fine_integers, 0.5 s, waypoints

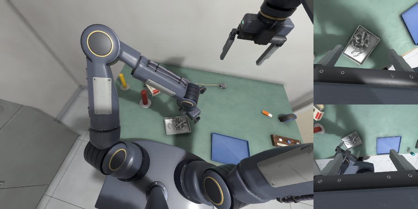R 444 -185 498, 0 0 -100, 0 -100 0, 110. L 351 -75 198, 18 -16 -97, -65 -76 0, 110. Base. Head 14 60. Camera 38 15 775, 49 12 -86, 24 -97 0
44402,-18466,49770,31416,4,-34,11000,35078,-7546,19751,28457,-10531,3453,11000,0,0,0,2398,10401

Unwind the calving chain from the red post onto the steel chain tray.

done
